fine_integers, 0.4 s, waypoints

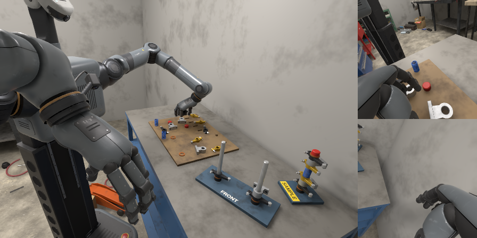R 547 -258 332, 0 0 -100, 100 0 0, 96, tips 17 -13 122, 29 106 123, 6 107 125, -18 107 121. L 307 553 85, -18 29 -94, 71 70 8, 41, tips 17 -7 124, 27 -85 125, 6 -43 74, -13 -40 67. Base. Camera 743 -440 586, -38 81 -44, 90 44 3
54724,-25821,33163,-22202,-22226,1,9600,1685,-1270,12194,2906,10596,12349,560,10699,12461,-1797,10679,12108,30673,55345,8459,-10842,-26234,-2944,4052,1695,-732,12375,2706,-8539,12511,560,-4330,7434,-1310,-4020,6662,0,0,0

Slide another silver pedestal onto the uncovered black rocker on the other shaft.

54802,-25842,33124,-22203,-22224,2,9600,1682,-1267,12194,2905,10594,12350,560,10697,12462,-1797,10677,12109,29792,56083,8146,-11818,-25894,-3075,4100,1685,-744,12376,2740,-8539,12510,560,-4331,7444,-1320,-4019,6604,0,0,-3
